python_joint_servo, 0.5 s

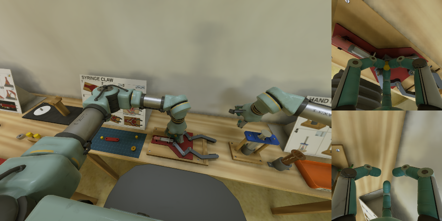R joints 92 56 -99 108 -141 84 -120, 572 -324 120, 44 -8 -89, 80 -42 43, 29, tips 0 -22 133, 19 11 132, -19 11 133. L joints 81 17 -94 103 -133 103 31, 441 17 45, 0 0 -100, 91 -41 0, 8, tips 0 13 132, 11 -6 132, -10 -6 132. Torso joints 347. Base. Camera 107 12 582, 70 12 -71, 17 -98 0
right.servo_j([1.603, 0.974, -1.733, 1.883, -2.459, 1.469, -2.103])
right.gripper.move(0.029)
right.move_thumb(0.000, -0.022, 0.133)
right.move_index(0.019, 0.011, 0.132)
right.move_middle(-0.019, 0.011, 0.133)
left.servo_j([1.411, 0.293, -1.641, 1.805, -2.313, 1.803, 0.540])
left.gripper.move(0.008)
left.move_thumb(0.000, 0.013, 0.132)
left.move_index(0.011, -0.006, 0.132)
left.move_middle(-0.010, -0.006, 0.132)
torso.move(0.347)
base.move(0.000, 0.000, 0.000)

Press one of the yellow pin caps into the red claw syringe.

right.servo_j([1.601, 0.971, -1.732, 1.876, -2.456, 1.467, -2.106])
right.move_thumb(0.000, -0.023, 0.132)
right.move_middle(-0.019, 0.011, 0.132)
left.servo_j([1.392, 0.289, -1.651, 1.789, -2.325, 1.785, 0.539])
left.gripper.move(0.000)
left.move_thumb(0.000, -0.004, 0.119)
left.move_index(-0.012, 0.007, 0.109)
left.move_middle(0.011, 0.008, 0.111)
